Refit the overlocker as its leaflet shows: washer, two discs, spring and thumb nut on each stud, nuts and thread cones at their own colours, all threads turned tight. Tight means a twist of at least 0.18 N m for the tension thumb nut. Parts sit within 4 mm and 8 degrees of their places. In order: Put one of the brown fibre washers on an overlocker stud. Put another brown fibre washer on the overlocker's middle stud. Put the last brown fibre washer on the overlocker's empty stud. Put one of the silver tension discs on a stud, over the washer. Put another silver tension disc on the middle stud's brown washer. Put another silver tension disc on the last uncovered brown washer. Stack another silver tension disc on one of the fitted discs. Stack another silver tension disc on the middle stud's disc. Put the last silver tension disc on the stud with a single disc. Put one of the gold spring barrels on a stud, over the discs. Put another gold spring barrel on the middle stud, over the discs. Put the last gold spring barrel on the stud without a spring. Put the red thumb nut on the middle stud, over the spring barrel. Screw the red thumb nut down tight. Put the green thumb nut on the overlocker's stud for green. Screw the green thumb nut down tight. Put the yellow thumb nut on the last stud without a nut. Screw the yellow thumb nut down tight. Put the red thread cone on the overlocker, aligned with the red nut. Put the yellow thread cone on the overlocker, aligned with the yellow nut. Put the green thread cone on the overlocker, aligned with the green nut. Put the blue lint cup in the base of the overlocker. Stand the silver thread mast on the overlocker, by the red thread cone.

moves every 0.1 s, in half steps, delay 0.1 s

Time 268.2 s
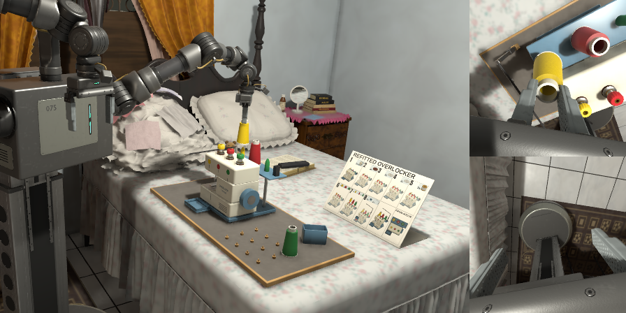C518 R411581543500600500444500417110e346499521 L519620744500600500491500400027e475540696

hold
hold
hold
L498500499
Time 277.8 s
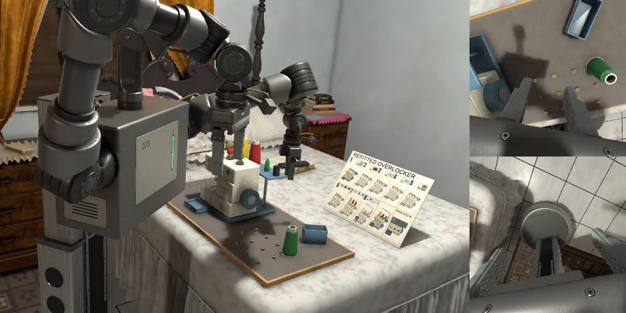C518 R502581480500600500466500406110e442499443 L561652653501600501511501401042e550552598

L504556399
L504556399499504502500
L505554397
L505554401500502500500
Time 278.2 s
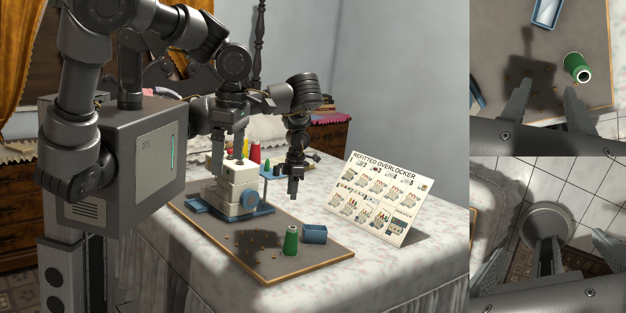C518 R502581480500600500466500406110e442499443 L562661635500600500510500400042e552557585

L502552426
L499546456
L499530480498502499500
hold
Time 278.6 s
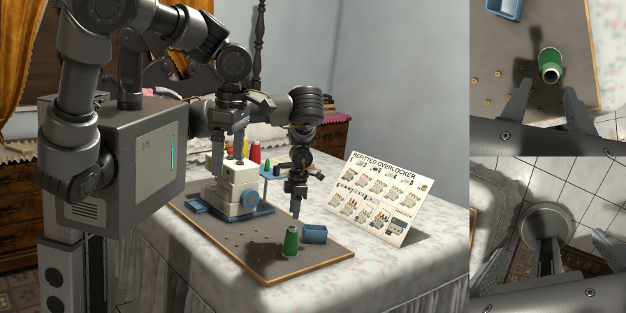C518 R502581480500600500466500406110e442499443 L563672618500600500509500400042e552565572

hold
hold
hold
hold
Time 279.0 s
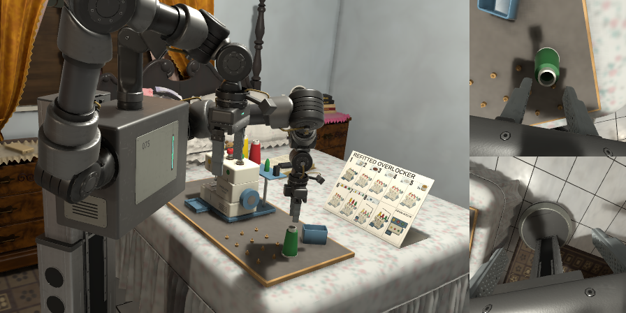C518 R502581480500600500466500406110e442499443 L563673618500600500508500400042e552565572

hold
L497502505
hold
hold
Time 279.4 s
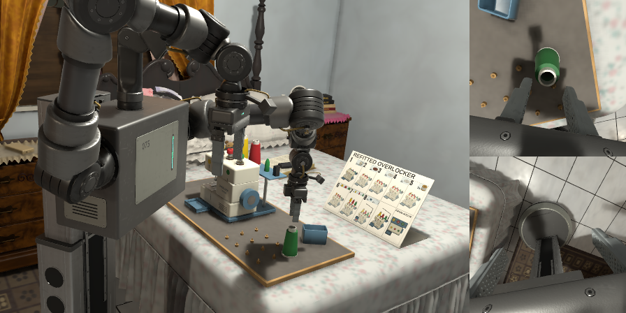C518 R502581480500600500466500406110e442499443 L563673619500600500508500400042e552565572

hold
L497526501e505520503
L497552501
L496562502
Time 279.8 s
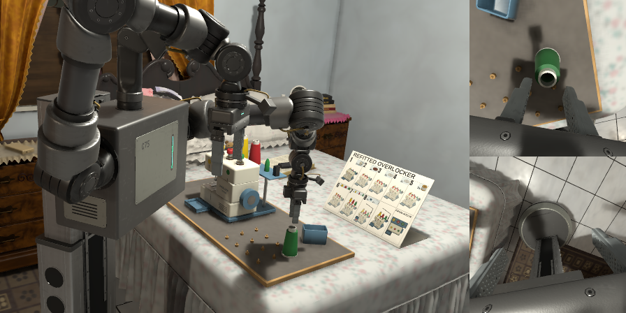C518 R501581480500600500466500406110e441499443 L563678618500600500508500400042e553568573

L499550502
L499528502
L497510501
hold
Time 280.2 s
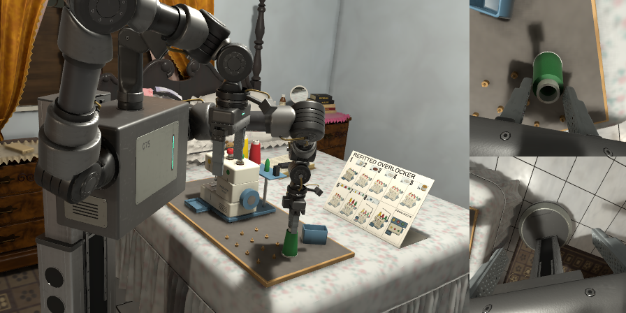C518 R502581480500600500466500406110e441499443 L563684619500600500508500400042e554574574

L496500502500498500460
L499502502500500500460
L499502502500500500461
hold
